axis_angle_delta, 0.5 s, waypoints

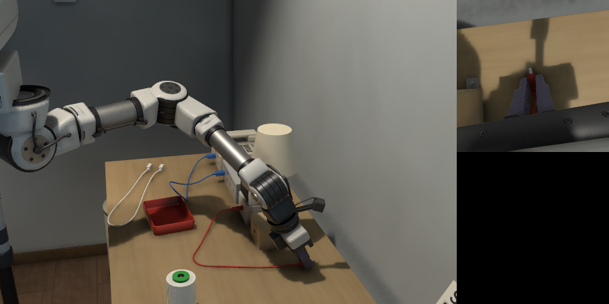R 837 -114 768, 44 7 -90, 14 -99 -1, 11. Base. Camera 430 -1141 1494, 20 90 -38, 98 -21 0

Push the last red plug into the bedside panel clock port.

position: -9.7 0.7 4.6; rotation: -0.17 0.23 -0.96 1.5; gripper: 0.6
base: 0.0 0.0 0.0
